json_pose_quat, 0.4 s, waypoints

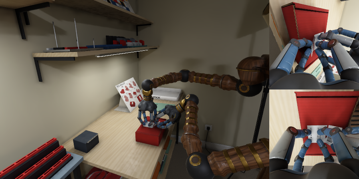R 699 -284 893, 1 -1 -100, -47 88 -1, 34, tips 0 -27 178, 28 0 179, 0 27 179, -26 0 178. L 623 -259 906, 71 -20 -67, 65 55 53, 24, tips 0 20 178, 23 0 179, 2 -24 180, -20 0 179. Base. Camera 665 695 1439, 12 -95 -29, -99 -11 -4
{"right": {"position": [0.699, -0.284, 0.893], "rotation": [0.003, -0.243, 0.970, -0.005], "gripper": 0.034, "thumb": [0.000, -0.027, 0.178], "index": [0.028, 0.000, 0.179], "middle": [0.000, 0.027, 0.179], "ring": [-0.026, 0.000, 0.178]}, "left": {"position": [0.623, -0.259, 0.906], "rotation": [0.393, 0.463, 0.788, 0.104], "gripper": 0.024, "thumb": [0.000, 0.020, 0.178], "index": [0.023, 0.000, 0.179], "middle": [0.002, -0.024, 0.180], "ring": [-0.020, 0.000, 0.179]}, "base": [0.000, 0.000, 0.000]}

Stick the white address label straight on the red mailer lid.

{"right": {"position": [0.699, -0.284, 0.882], "rotation": [-0.001, -0.244, 0.970, -0.001], "gripper": 0.041, "thumb": [0.000, -0.032, 0.181], "index": [0.029, 0.000, 0.179], "middle": [0.000, 0.028, 0.180], "ring": [-0.031, 0.000, 0.181]}, "left": {"position": [0.604, -0.257, 0.917], "rotation": [0.393, 0.465, 0.787, 0.100], "gripper": 0.021, "index": [0.021, 0.000, 0.179], "middle": [-0.003, -0.020, 0.177]}}
